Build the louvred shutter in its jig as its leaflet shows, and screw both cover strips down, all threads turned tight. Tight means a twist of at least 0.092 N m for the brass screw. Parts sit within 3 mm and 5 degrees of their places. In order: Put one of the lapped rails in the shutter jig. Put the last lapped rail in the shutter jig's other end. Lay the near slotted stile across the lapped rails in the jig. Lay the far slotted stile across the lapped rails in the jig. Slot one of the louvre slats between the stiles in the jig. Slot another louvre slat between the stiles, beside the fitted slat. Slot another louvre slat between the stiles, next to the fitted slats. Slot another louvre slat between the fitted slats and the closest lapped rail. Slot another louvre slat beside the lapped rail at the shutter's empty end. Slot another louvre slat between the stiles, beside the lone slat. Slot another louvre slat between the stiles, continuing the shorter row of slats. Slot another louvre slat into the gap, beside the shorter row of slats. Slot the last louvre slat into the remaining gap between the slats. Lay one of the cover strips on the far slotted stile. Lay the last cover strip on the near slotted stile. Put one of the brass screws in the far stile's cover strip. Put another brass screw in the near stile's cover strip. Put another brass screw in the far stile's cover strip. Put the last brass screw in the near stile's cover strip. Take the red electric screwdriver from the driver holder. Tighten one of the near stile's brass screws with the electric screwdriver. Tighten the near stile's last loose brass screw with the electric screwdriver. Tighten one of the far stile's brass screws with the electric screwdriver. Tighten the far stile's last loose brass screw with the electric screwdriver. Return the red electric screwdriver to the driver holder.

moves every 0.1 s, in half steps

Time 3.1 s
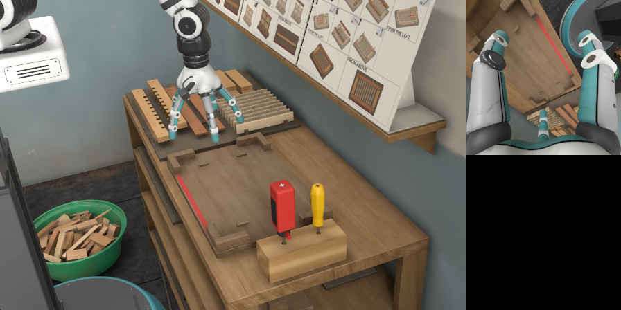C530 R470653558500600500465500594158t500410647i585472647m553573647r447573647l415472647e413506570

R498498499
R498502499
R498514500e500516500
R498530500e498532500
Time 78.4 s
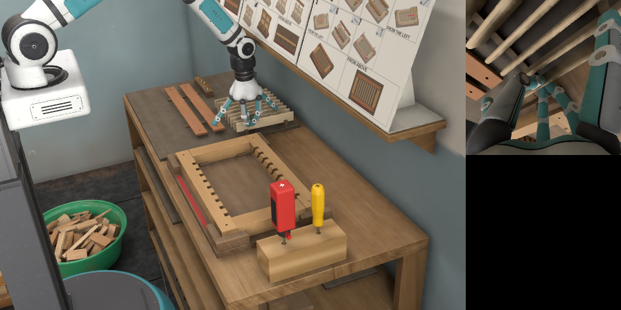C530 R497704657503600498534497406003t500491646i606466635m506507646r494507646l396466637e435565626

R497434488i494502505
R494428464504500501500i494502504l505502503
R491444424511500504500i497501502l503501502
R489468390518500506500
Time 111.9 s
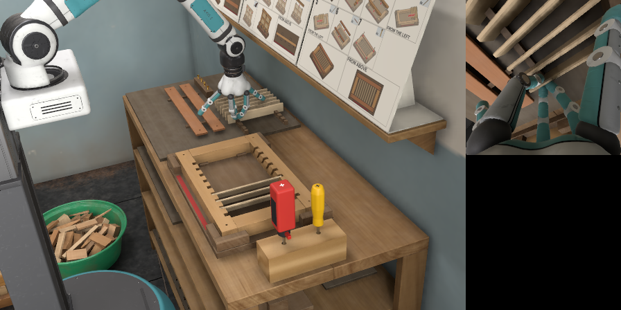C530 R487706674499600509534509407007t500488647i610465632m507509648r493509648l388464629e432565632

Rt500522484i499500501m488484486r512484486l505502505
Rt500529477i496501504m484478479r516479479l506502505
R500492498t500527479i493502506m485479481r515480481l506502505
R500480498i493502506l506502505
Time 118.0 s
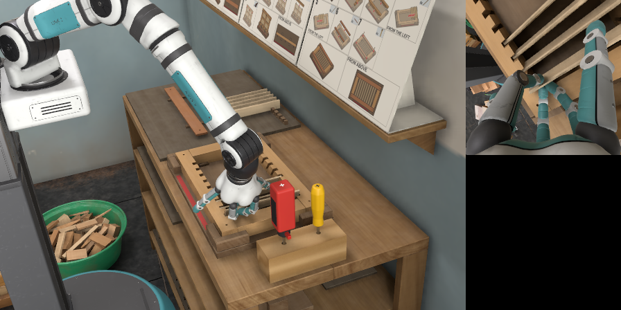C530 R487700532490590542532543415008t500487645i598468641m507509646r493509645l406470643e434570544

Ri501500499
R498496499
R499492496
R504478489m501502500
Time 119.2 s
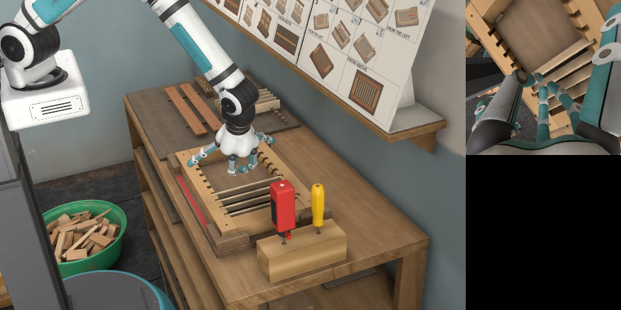C530 R488686563491593535533536412013t500485646i612463629m509511646r492512646l388464630e431551562

R497498630493500497500
R497498630493500497500
R497500630491500498500
R497500630491500496500
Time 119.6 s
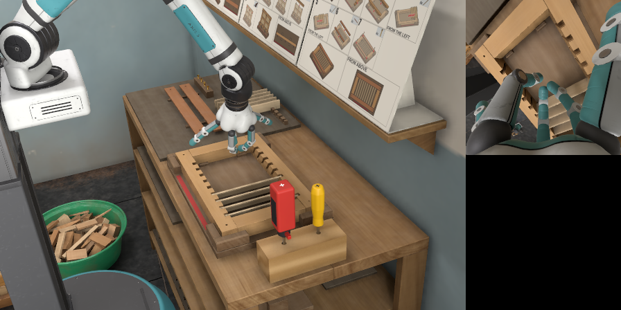C530 R487687590493596529533529410013t500485646i613463629m509511646r492512646l388464629e431546578

R497500630493500496500
R497500630493500497500
R497500630493500497500
R499500630493500497500
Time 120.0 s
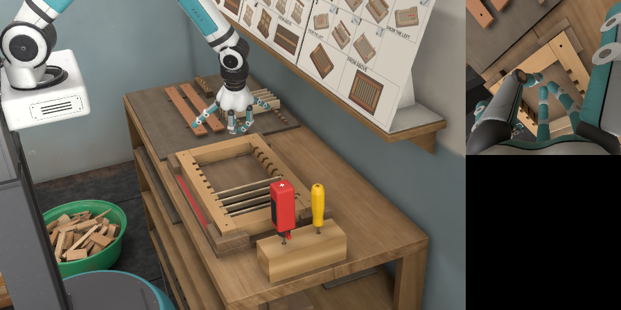C530 R487687618495597523534523409013t500485646i613463629m509511646r492512646l388464629e430544594

R499500628493500497500
R499500628493500497500
R499500630493500497500
R499500630493500496500
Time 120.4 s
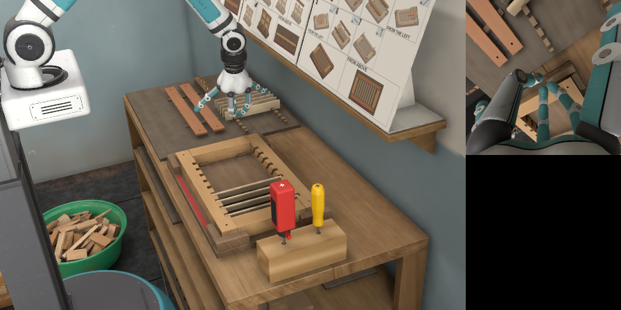C530 R488688646496599517534517407013t500485646i613463629m509511646r492512646l388464629e429547611

R497500628493498496500
R496500626493498497500
R498506624493500497500
R500524607495500497500
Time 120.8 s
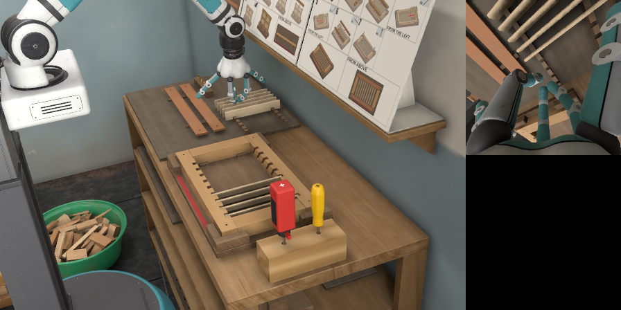C530 R487689673498599510535510407013t500485646i613463629m509511646r492512646l388464629e427553626

R500544586498500499500
R499548549498500499500
R500538518
R500518500
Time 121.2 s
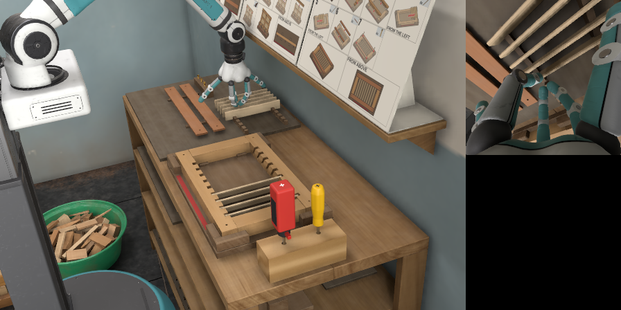C530 R488698682499600508535508407013t500485646i613463629m509511646r492512646l388464629e429563635

hold
R498498499
hold
R500498498
hold
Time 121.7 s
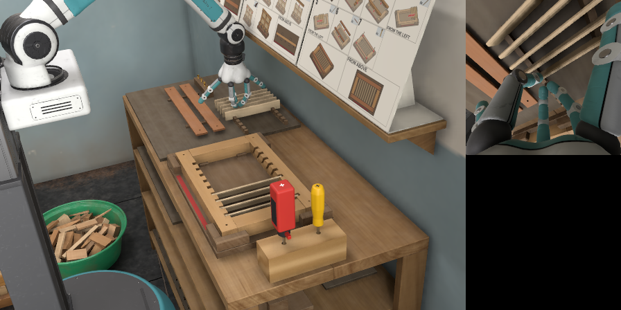C530 R487699683499600509535508407013t500485646i613463629m509511646r492512646l388464629e429564635

R499498496
R501498494
R501498494
hold
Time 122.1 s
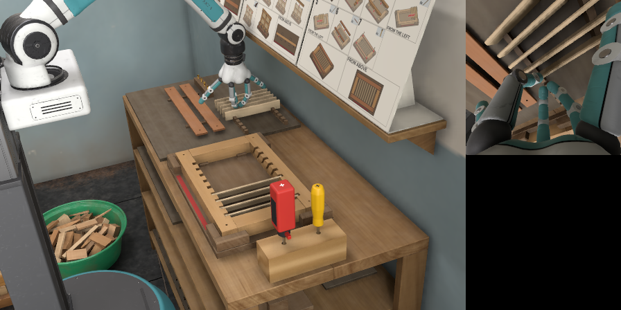C530 R488699682499600509535508407013t500485646i613463629m509511646r492512646l388464629e429564634

hold
R500506498
R500516498
R500526498
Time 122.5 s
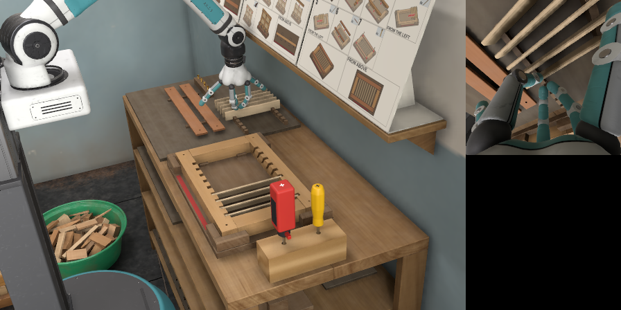C530 R488701682499600509535508407013t500485646i613463629m509511646r492512646l388464629e430565635

R500528498502500501500
R500522498
R499512496
R497506497
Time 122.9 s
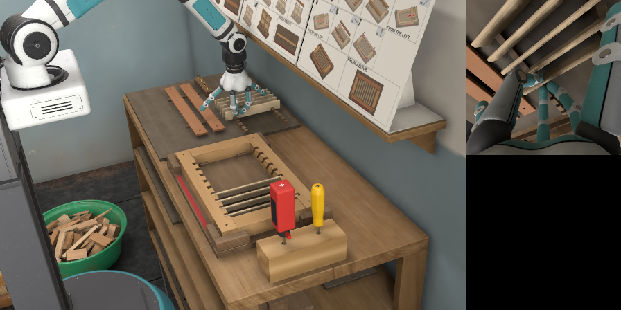C530 R488706682498600509535509407013t500485646i613463629m509511646r492512646l388464629e431569635

hold
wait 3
Rt500501500m499500500r501499500
Rt500504500m497497500r502496500
hold
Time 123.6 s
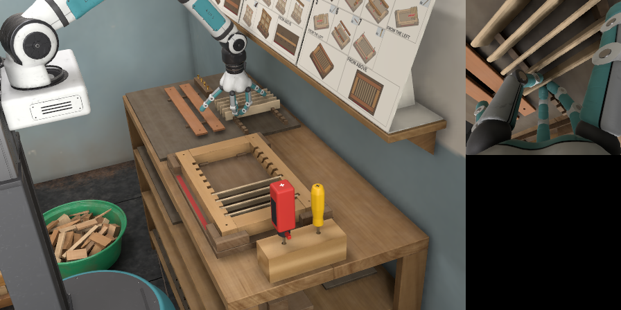C530 R488706682498600510535509407012t500486646i613463629m508511646r492511647l388464629e431569635

Rt500504500m498496500r503496500
Rt500501500m497496500r504496500
Rt500505497m497496497r503496497
Rt500516490i496501503m491489491r509488490l503501503
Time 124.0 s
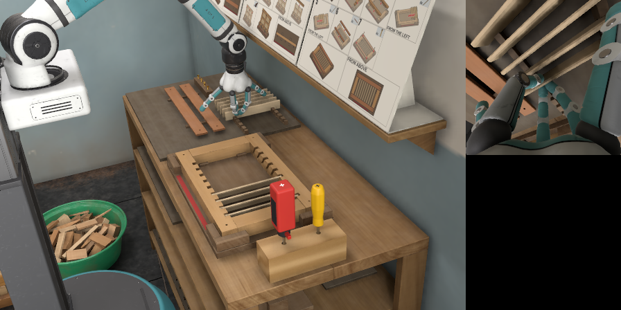C530 R488706682498600510535509407006t500488647i613463629m507508647r493508648l388464629e431569635

Rt500526481i494502505m486482483r514481482l505501504
R500496498t500527478i494502505m485480481r516479480l506502505
R500484498t500527479i494502505m485480482l506502505
R499468496i494502505l506502505
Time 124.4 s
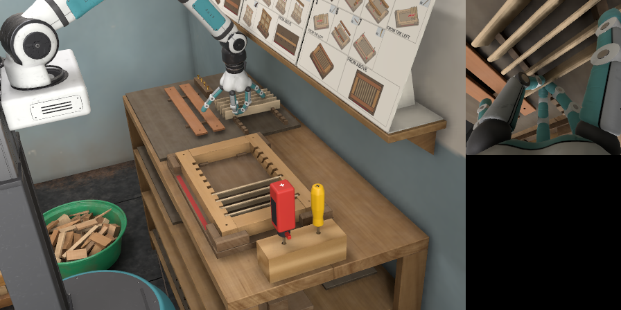C530 R488705682498600510535509407003t500491645i606465635m506508645r494508646l393465634e431568635

R498444492t500526480i494502504l506502505
R495428481502500500500i494502504l506502504
R489436443509500502500i494502504l506502504
R482456406514500505500i493502504l506502504
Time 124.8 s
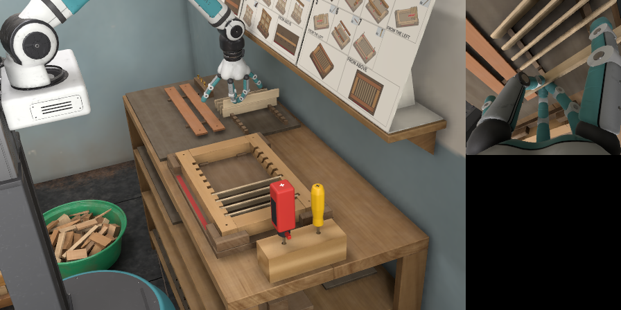C530 R487693677498599512535512407003t500491645i599468640m506508646r494508646l400467639e428557630

R479478382516500507500i493502504r515479482l507502504
R477490374518500506500i493502504l507502504
R474498371518500506500i494502503l506502503
R474498371518500506500l505502503
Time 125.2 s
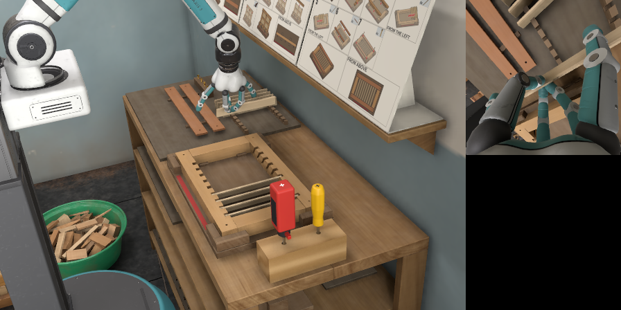C530 R482690651494597525534525409003t500491645i591470644m506508646r494508646l408470643e429547613

R474496371518500506500
R476496370518500506500
R476498370518498506500
R474500371518498506500
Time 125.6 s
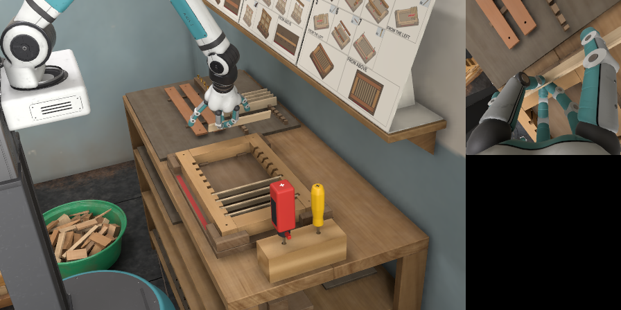C530 R477689624490592538533539414003t500491645i589471645m506508646r494508646l411471645e430544595

R474498371518500506500
R475500374518500506500
R472514387516500507500
R470526408514500507500
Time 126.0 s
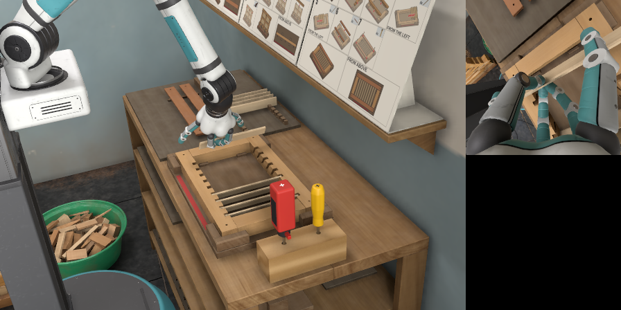C530 R471690599487586550531551420003t500491645i589471645m506508646r494508646l411471645e432547576

R477532452509498504500
R486528491
R494518508
hold
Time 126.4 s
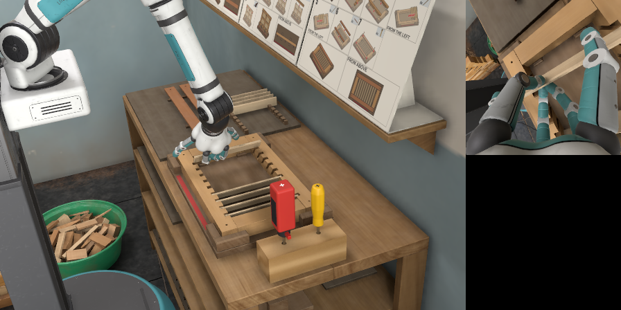C530 R468696593484583553530555423003t500491645i589471645m505508646r494508646l411471645e435552570

hold
hold
hold
hold
R497498503
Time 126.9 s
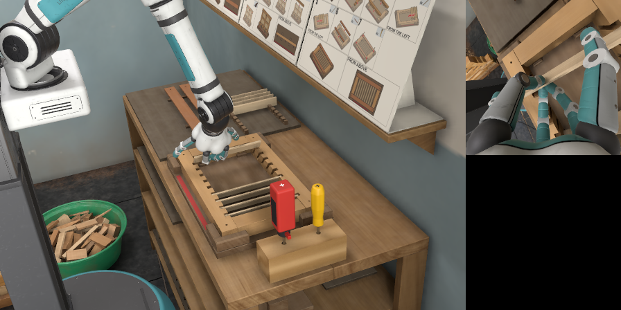C530 R468696593485583553530555422003t500491645i589471645m505508646r494508646l411471645e435552571

hold
hold
hold
R497502503502500500500
R495508505502500501500
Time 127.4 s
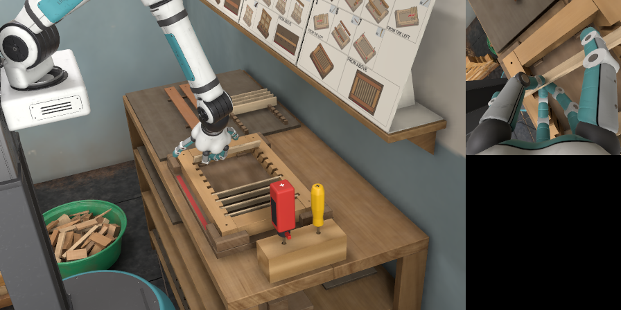C530 R468696594485583553530555423003t500491645i589471645m505508646r494508646l411471645e435552571

R494514510
R495518514
R493520514r516480481
R493520514
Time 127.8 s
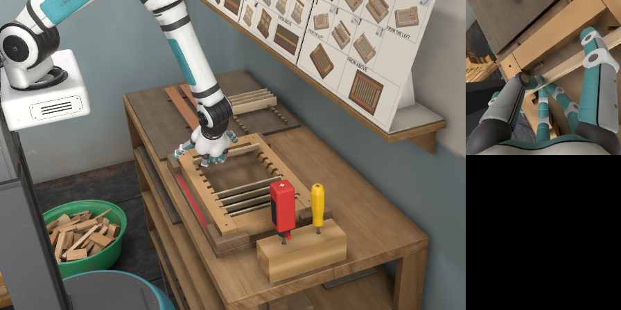C530 R467700596484583554530556423003t500491645i589471645m506508646r494508646l411471645e437555572

R493520514
R493518514
R494514510
R497508505
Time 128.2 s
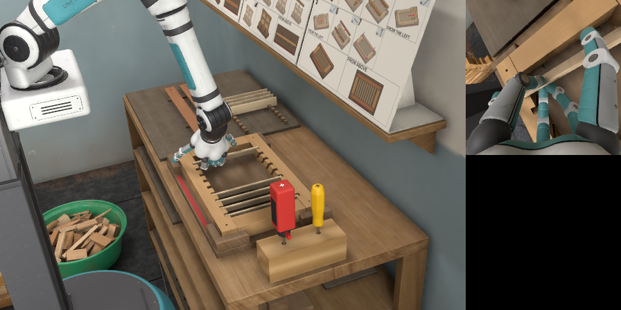C530 R466704599484583554530556423003t500491645i589471645m506508646r494508646l411471645e439558573

R499502502
hold
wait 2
Rt500514491m492489492r509489492
Rt500501500m500499500r500499500
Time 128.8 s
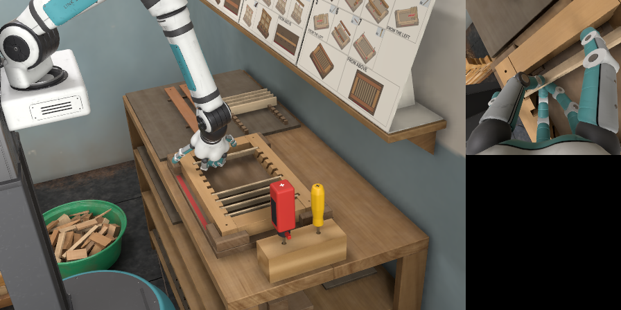C530 R466705599484583554530556423004t500491645i589471645m506508646r494508646l411471645e439558573

Rt500499500m500501500r500501500
Rm500500499r500500499
Rt500500499m500500499r500500499
Rt500500499m500500499r500500499
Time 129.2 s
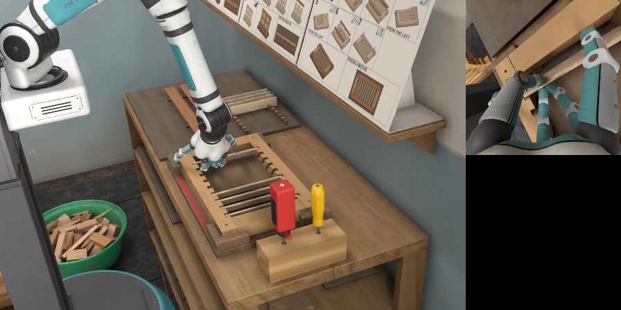C530 R466705599484583554530556423008t500488646i589471645m507510646r493510647l411471645e439558573

Rt500499499m500501499r499501499
hold
R499492496
R502482489
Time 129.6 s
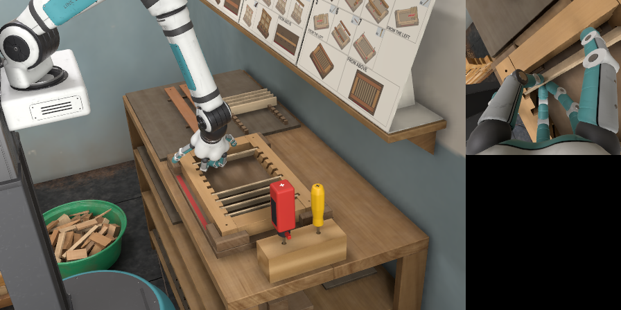C530 R466704599484583554530556423010t500488645i589471645m507511645r492511646l411471645e439558573

R507458484t500499501i510497495m501501501r500501501l490497495
R512426481i516495491l487496492
R515422513494500499500t500498501i518494488l487496492
R519448572487500497500r500501500l489496492
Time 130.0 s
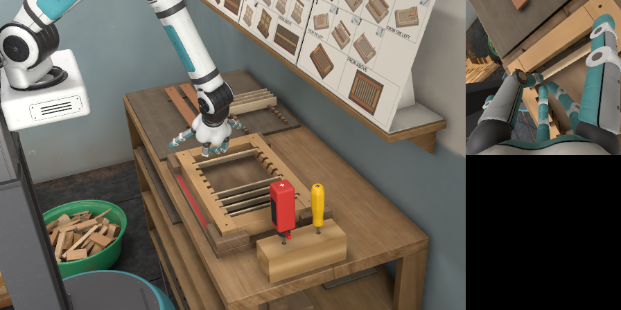C530 R469691599485584551530553421012t500486646i605466636m508511646r492512647l398467638e433549574

R522476620482500494500i509497493l489496491
R521490635480500494500t500499501i506498495l491497492
R521492633482500494500m501501500
R522494630482500492500i502500498l496499497
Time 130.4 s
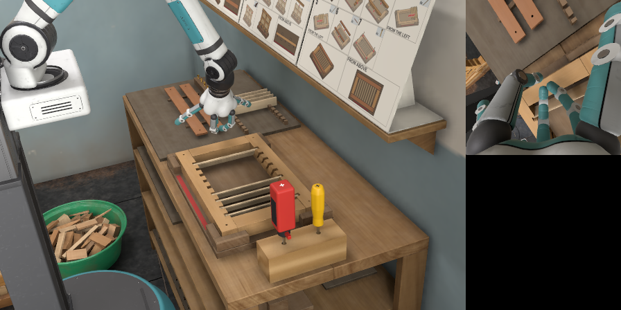C530 R474689627488591539532540414013t500485647i612463630m508512646r492512646l389464630e430544594

R522496630482500492500i501500499
R523496632482500492500
R523496632482500494500
R522496630482502494500
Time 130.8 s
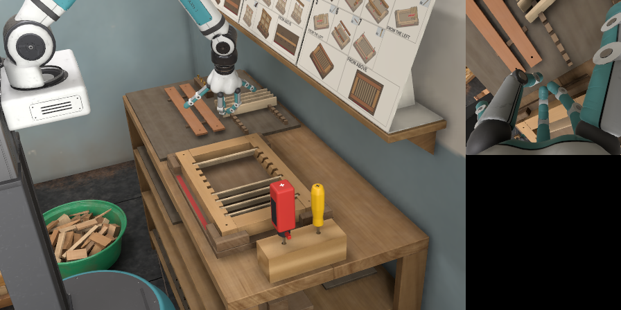C530 R479689655493597525534526410014t500485647i613464629m509512646r492512646l387463629e428546613

R522496630482502492500
R522498630482500492500
R519510619484500493500
R517534601486502495500
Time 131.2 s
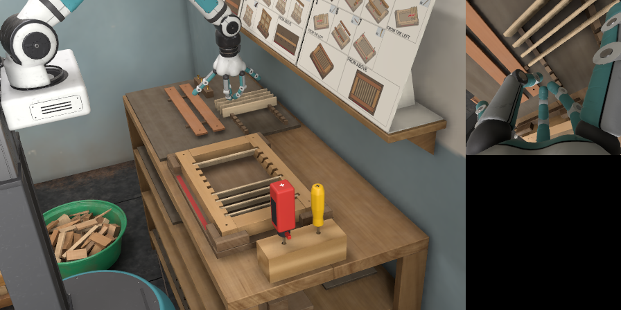C530 R484691682497599512535512407014t500485647i613464629m509512646r492512646l387464629e426555630

R512546569491502496500
R505542532
R501526506
hold
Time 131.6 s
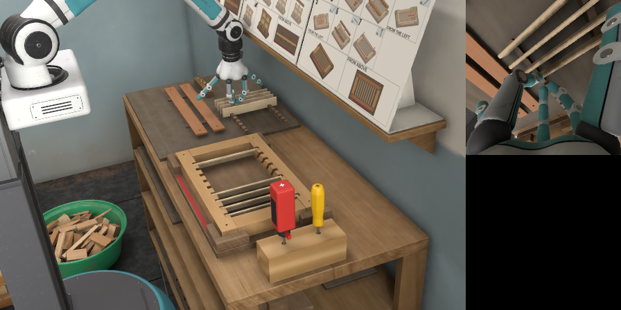C530 R485699689498600509534509406014t500485647i613464629m509512646r492512646l387464629e428565638

R498500499
hold
hold
hold
R499498496
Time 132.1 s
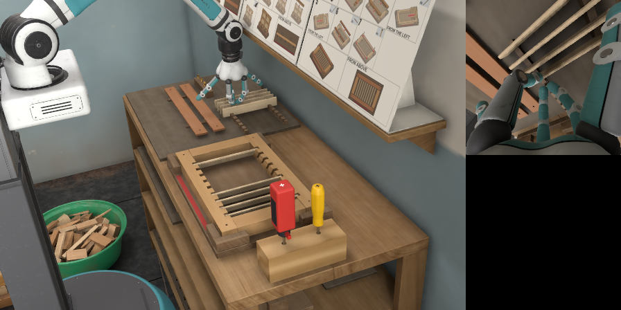C530 R485699689499600509534509407014t500485647i613464629m509512646r492512646l387464629e428565638

R501498494
hold
hold
hold
R498506499
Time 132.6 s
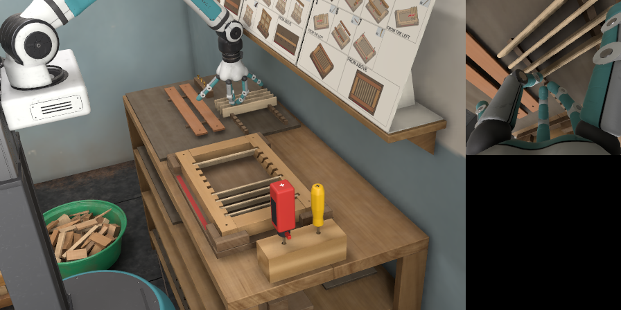C530 R485699688499600509534509407014t500485647i613464629m509512646r492512646l387464629e428565637

R498516499
R500524498
R500526498
R500522498
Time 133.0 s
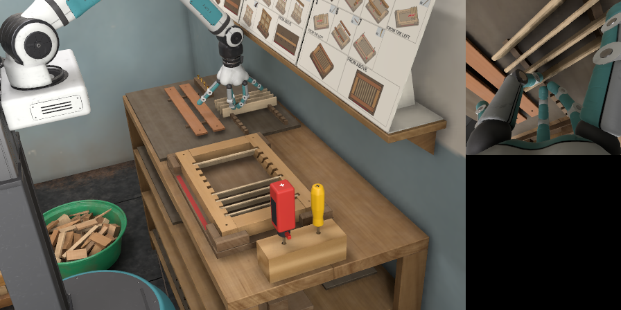C530 R485704688498600509534509406014t500485647i613464629m509512646r492512646l387464629e429569638

R498514499
R500504498
hold
hold
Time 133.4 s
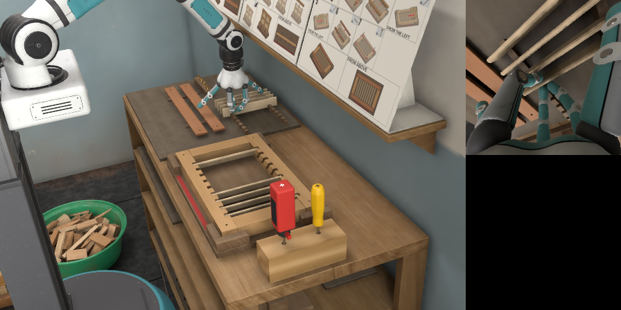C530 R485706688499600509534509407014t500485647i613464629m509512646r492512646l387464629e430570639

hold
Rt500504499m498498500r502497500
Rt500506499m498496500r502496500
Rt500505500m498496500r503496500
Rt500504500m497496500r503495500
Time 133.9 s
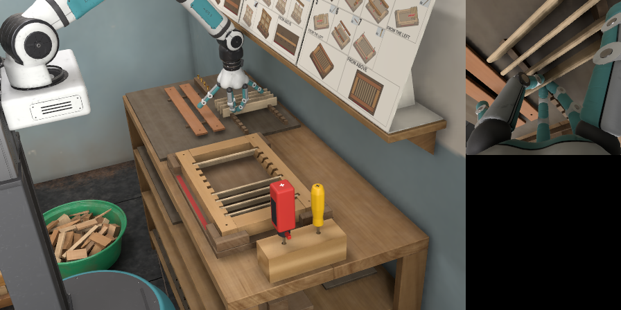C530 R485706688499600509534509407008t500489647i613464629m508510647r493510647l387464629e430570639

Rt500500499m499499499r501499499
Rt500511493i498501502m493492494r506491493l502500501
Rt500522484i494502505m488484486r512483485l504501504
Rt500528478m484479481r516478480l506502505
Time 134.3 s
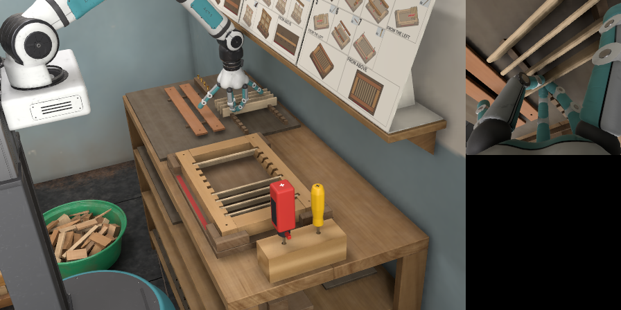C530 R485706688499600509534509407004t500491646i609465632m506508646r494508646l390464631e430570639

R498490499i494502505m485480482l506502505
R498478499i494502505r515479482l506502505
R499458494t500526480i494502505l506502505
R500434490i494502504l506502504
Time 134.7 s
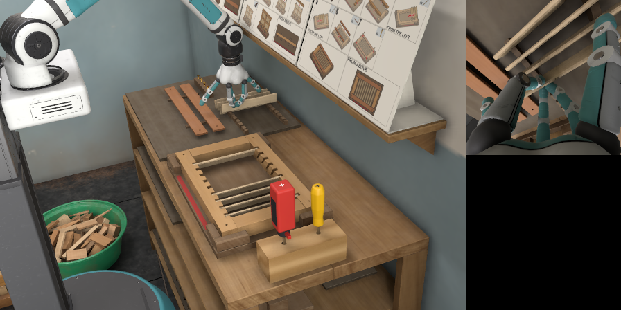C530 R485700688499600509534509407003t500491645i603467638m506508645r495508646l396466637e429567638

R496428464504500501500i494502504l506502504
R491444424509500504500i493502504l506502504
R487468390514500505500i493502504l507502504
R486486376515500505500i493502504
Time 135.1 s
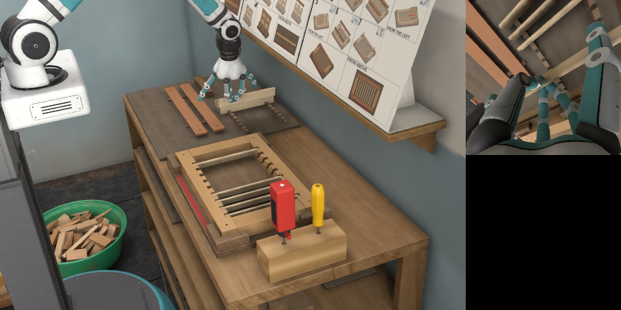C530 R483690671497599516534517408003t500491645i595469642m506508645r495508646l404469642e427554628

R484494370515500505500i494502503
R484496368516500507500l504501502
R484496368516500507500
R484498370515500505500i498501501m486480482l504501502
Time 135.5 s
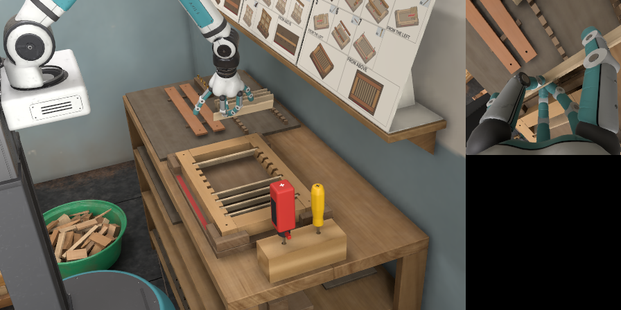C530 R480690644493596528533529410003t500492645i590471644m506508645r495508646l408470644e429546611

R484498370515500505500
R484498370515500505500
R484498368516498507500
R484498370516498507500
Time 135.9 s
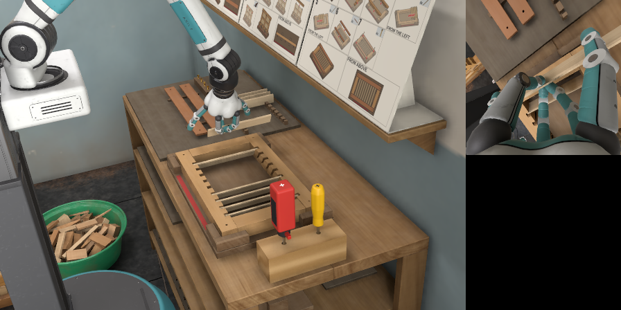C530 R477689617489591540532541415003t500492645i589471645m506508645r495508646l410470645e431544593

R484498370514500505500
R484498370514500505500
R482506379515500505500
R479522394514500505500
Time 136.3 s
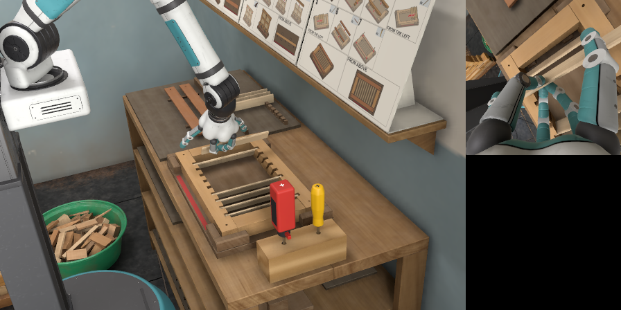C530 R473690591487585550530552420003t500492645i589471645m506508645r495508646l410470645e432547574

R481532428509500504500
R485532473505498503500
R490522500
R496510507500500500500
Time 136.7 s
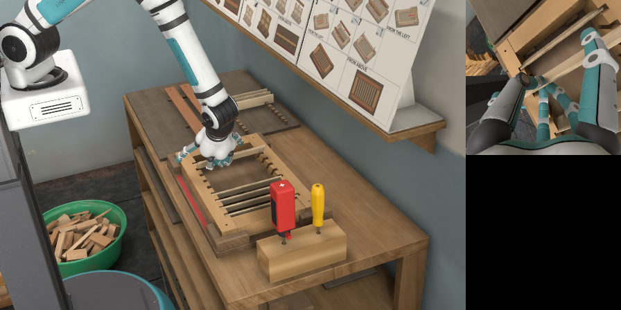C530 R471696585485583553530555422003t500492645i589471645m506508645r495508646l410470645e435554566

hold
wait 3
R498498500
R497498503
hold
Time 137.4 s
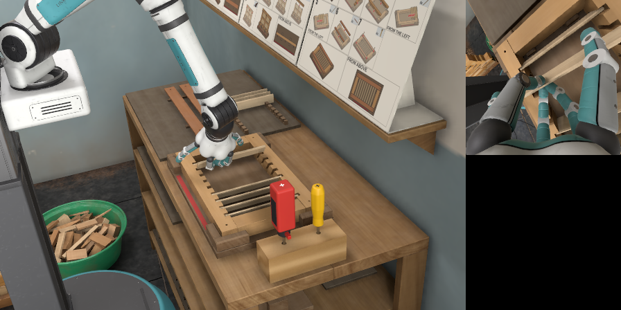C530 R471696585485583553530555422003t500492645i589471645m506508645r495508646l410470645e435554566

hold
hold
R497502503t500525480m487479482r515479481
R496508507
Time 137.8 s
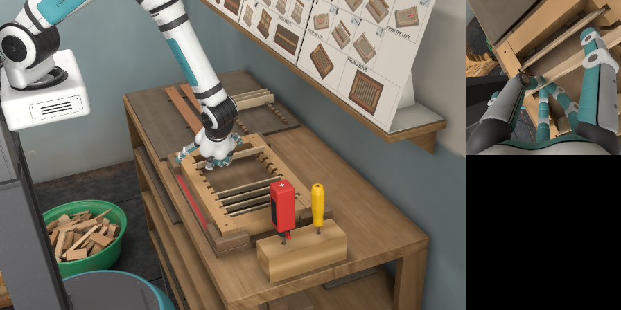C530 R471697586485583553530555422003t500491645i589471645m506508645r495508646l410470645e435554566

R494514512
R493518514499500502500
R491520514
R491522516
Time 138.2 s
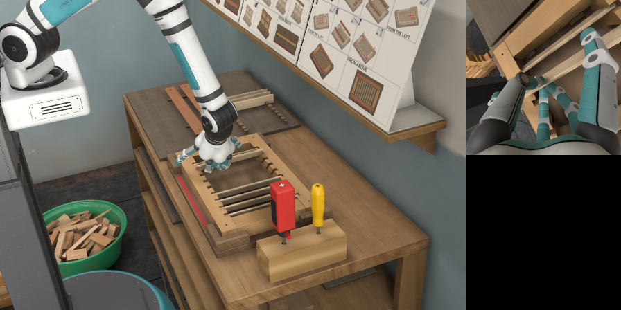C530 R470701589484584553529555422003t500491645i589471645m506508645r495508646l410470645e437556568

R491522516
R493520514
R494514510
R497508505
